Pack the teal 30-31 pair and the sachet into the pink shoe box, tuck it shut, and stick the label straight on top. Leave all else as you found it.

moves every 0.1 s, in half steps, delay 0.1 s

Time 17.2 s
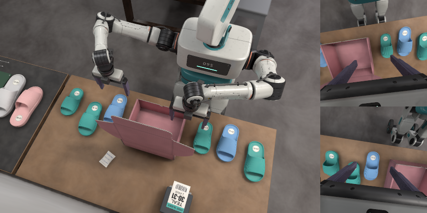C564 R438758395500600500595500470128e428714465 L525745346500600500595500470128e598691358

hold
B499500503
B498500510
B496500520
B494500530
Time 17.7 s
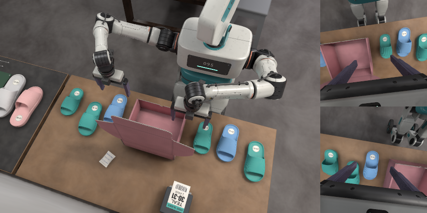C564 R439758393500600500596500472128e427714464 L527745346500600500596500472128e599691359

R501500498 B492500540
L502500501 B490499549
R502500499 L502500499 B488499557
B487499563
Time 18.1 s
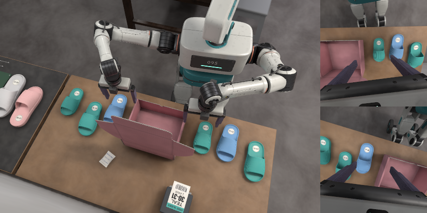C564 R448758380500600500599500485128e428713451 L542745346500600500599500485128e610691367

B486499569
L502500501 B485499574
R500500500 B484499577
B484499579
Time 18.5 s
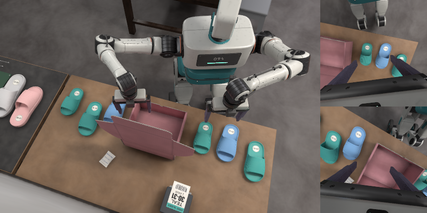C564 R467758364500600500600500506128e431713429 L566745350500600500600500506128e628691385

B484499580
B484499580
B484499577
B484499574
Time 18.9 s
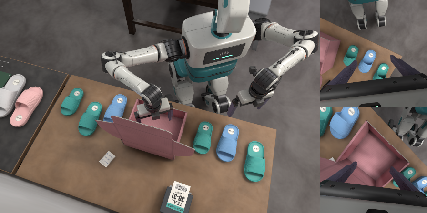C564 R492758350500600500595500530128e441713405 L592745361500600500595500530128e643691409

B485499569
B487499564
B489499557
B490500549
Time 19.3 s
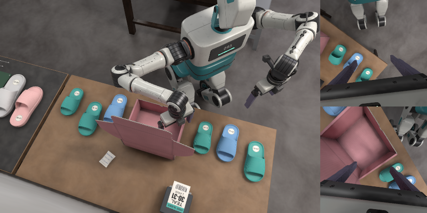C564 R515758344500600500587500549128e455713387 L610745374500600500587500549128e651691434

L498500499 B492500541
B494500532
R498500499 B496500521
L499500498 B497500511
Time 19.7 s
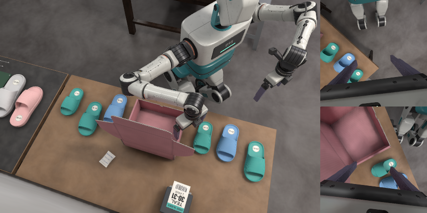C564 R528758342500600500581500559128e465713377 L619745384500600500581500559128e653691449

R498500499 B496500500
R498500499 B488500486
B476500470
R495498503 L495498503 B463501456
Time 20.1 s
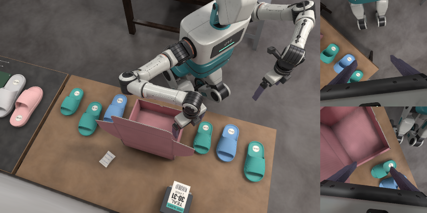C564 R524758346500600500582500557128e463714379 L616745385500600500582500557128e651691451

B452502445
L498498501 B444503437
R497498503 L498498501 B440504431
B439505428
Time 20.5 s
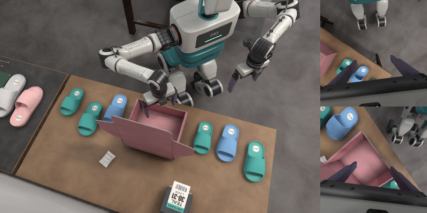C564 R490758372500600500591500542128e438714412 L587745395500600500591500542128e635691453

B441504430
B445503435
B452503443
R502500499 B461502454
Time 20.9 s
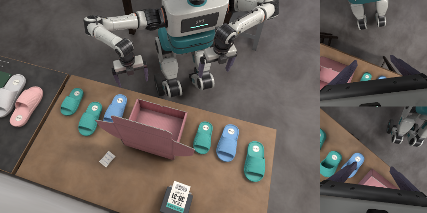C564 R457758411500600500597500523128e414714461 L557745413500600500597500523128e616691459

B473501468
R503502497 L503502497 B486500483
B499500492
R503502495 L503502497 B513500487
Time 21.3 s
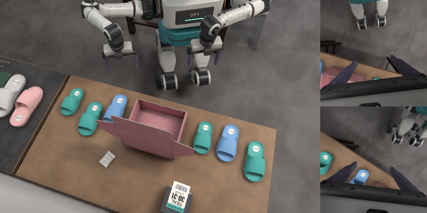C564 R446758428500600499599500514128e407714487 L546745422500600500599500514128e607691464

B526500473
R499502498 B538499458
B548497446
R498500501 B556496438
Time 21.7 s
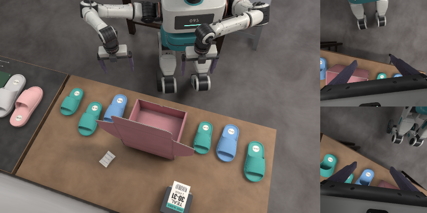C564 R439758424500600500600500505128e405714486 L538745408500600500600500505128e603691449

L496502499 B561496432
B562496430
B561496431
B557497436
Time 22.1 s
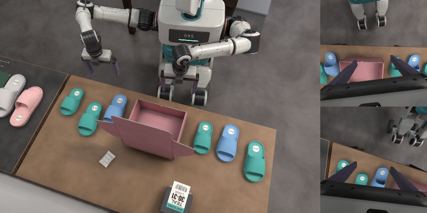C564 R420758420500600500599500484128e400714488 L513745384500600500599500484128e586691411

B550497444
L502498501 B540498454
B528499467
B516500482
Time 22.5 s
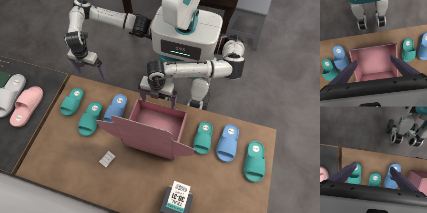C564 R405758419500600500595500469128e396714490 L491745369500600500595500469128e566691382

R502498501
R502500499 L502498501
L502500501
hold
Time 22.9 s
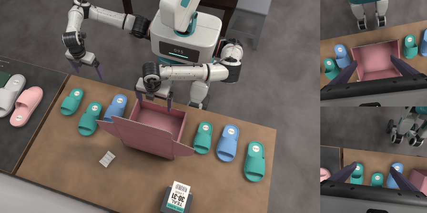C564 R403758419500600500594500467128e395714490 L489745367500600500594500467128e562691377

hold
hold
R484500491494512509500e498510501 L505480481492500506500
R464502480486526521497e494524500 L509458459482500514500
R446500469481540532500e493524496 L515432436471500521500
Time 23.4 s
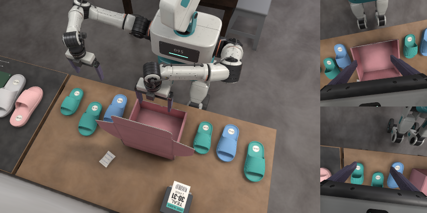C564 R402758418497600498593502464128e395715490 L489744366498600498594501467128e564691377

R432498459478554537495 L519414420464500526496
R428494443470568542500 L526394403457498530500
R432490430464578542500 L532380390451498535495e585476515
R447490419458582534500 L535374385447498535500e589482516
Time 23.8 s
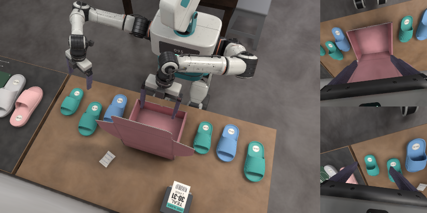C564 R388758409468594489569515429123e394716487 L493725349480594472594510466128e578685379

R463494415451580522496 L537372386445498535500e586494513
R481500416444578510500 L539372386441502534500e582506510
R495506418440578500500 L544378381436504530500e584520504
R509508420437576489500 L562416370426508520500e595544494
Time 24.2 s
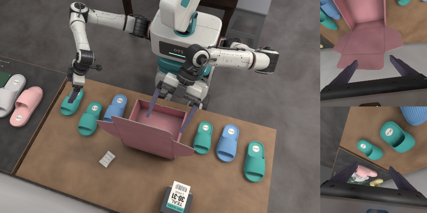C564 R380757392444582486514492401119e397707473 L501698324458567439590519460123e596683382

R520510425435576478497 L578460364417510507497e607570487
R531510432437574471500 L592500380413514493500e612592491
R539510440441574464500 L596524404414516481500
R543512449447572457500 L592544434419520472500
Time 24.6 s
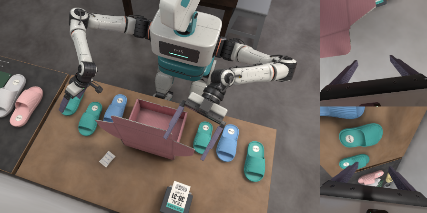C564 R384759375446582480456452424116e400705461 L518686296449520416585496447120e618697380

R544514454451570452496 L587556461422522467497
R538524460456568447500e498510491 L590574487425524455500
R529534469464568443500e492520498 L597592508429526441500
R520534479473560447500e489526503 L601606525434528430500
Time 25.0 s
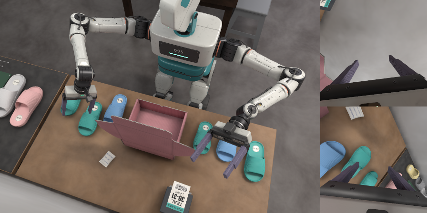C564 R393762365464590474412458478112e400707456 L538699286435487425568445451117e638721385

R514532487479550453497 L600614537442530422500
R510524492486538461500 L594616544452530417500
R507518496491528471500 L592618541459530412497
R505510497494514484500 L592616535467528408500
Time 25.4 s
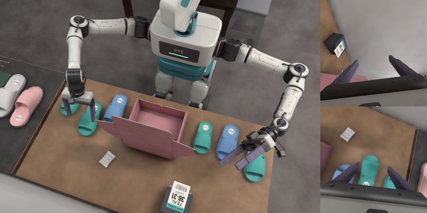C564 R396769362486594469402493520109e398712457 L560723294417501445514404477117e649730398

R502502499497504495500 L593610531476526404500
L591600524483524402500
R500500500 L593590517487522401497
L590580512491520402500
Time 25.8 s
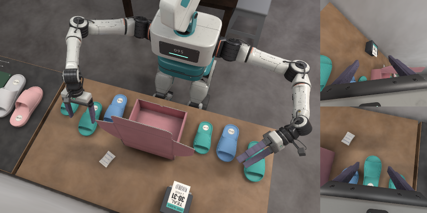C564 R397770361491594467404500527109e397713458 L580748301424549457445416501114e651730401

L585570508496520406500
L573556505500518417500
L560544502502516430500
L543532501502512445500
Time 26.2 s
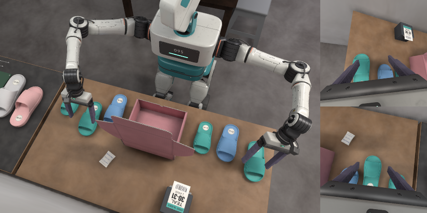C564 R397770361491594467404500527109e397713458 L599764303466587463406469515111e647725396

L529524501503508459497
L516514500502504476500
hold
hold
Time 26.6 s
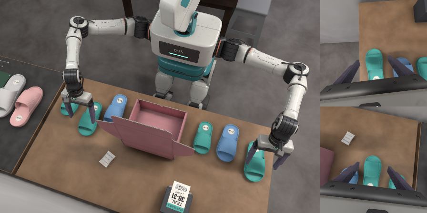C564 R397770361491594467404500527109e397713458 L607770304493594467402500521108e644722392

hold
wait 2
R500530500500498500500 L499530498499504502500
R500560500 L497560497499508502500
R500576500501498498500 L499576498500506500500e507514506
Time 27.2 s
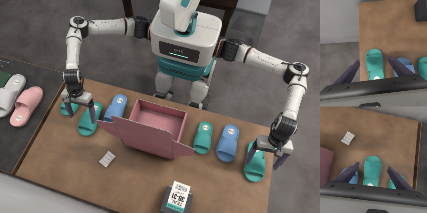C564 R397772361491594467403500526109e397714458 L607772303492594467402500522108e644723392

R498574499 L501574498
R498566501 L500564500
R500552500500500500460 L500554500500500500460
R502532501499500502460 L500532500500500500460
